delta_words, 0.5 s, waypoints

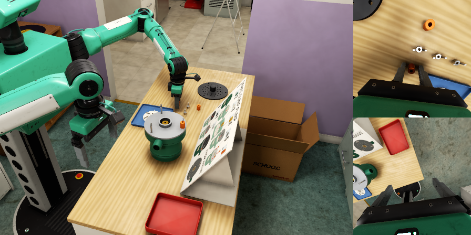R -199 553 562, 1 100 0, -45 0 -89, 110. L 10 857 1175, 0 100 0, -13 0 -99, 36. Base. Camera 873, 0 63 78, 100 -1 0

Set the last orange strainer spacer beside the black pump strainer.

R right 0 tipaway 0 L right 2 up 72 near 28 cw 1 B500500500
